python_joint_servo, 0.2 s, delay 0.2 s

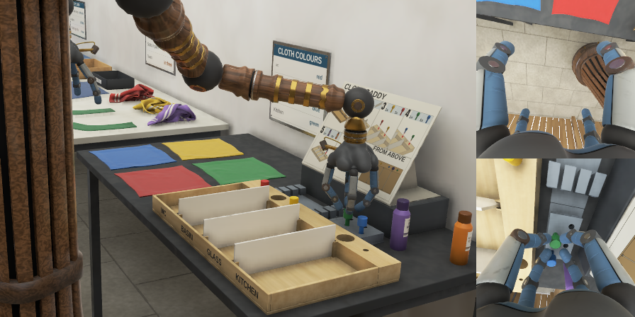R joints -25 61 96 89 -61 -84 -5, 644 -478 909, 0 0 -100, 46 -89 0, 31, tips 0 -25 178, 25 0 178, 0 25 178, -26 0 179. L joints 89 69 -92 131 73 -102 155, 465 426 1109, 0 0 -100, 42 -91 0, 195, tips 0 110 179, 110 0 179, 0 -110 179, -110 0 179. Torso joints 502. Base. Camera -902 -1104 1521, 81 52 -29, 55 -84 3
right.servo_j([-0.431, 1.062, 1.682, 1.551, -1.060, -1.464, -0.079])
right.gripper.move(0.031)
right.move_thumb(0.000, -0.025, 0.178)
right.move_index(0.025, 0.000, 0.178)
right.move_middle(0.000, 0.025, 0.178)
right.move_ring(-0.026, 0.000, 0.179)
left.servo_j([1.561, 1.210, -1.607, 2.292, 1.272, -1.778, 2.713])
left.gripper.move(0.195)
left.move_thumb(0.000, 0.110, 0.179)
left.move_index(0.110, 0.000, 0.179)
left.move_middle(0.000, -0.110, 0.179)
left.move_ring(-0.110, 0.000, 0.179)
torso.move(0.502)
base.move(0.000, 0.000, 0.000)

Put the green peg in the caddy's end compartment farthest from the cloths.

right.servo_j([-0.428, 1.050, 1.687, 1.534, -1.049, -1.451, -0.071])
right.move_ring(-0.025, 0.000, 0.179)
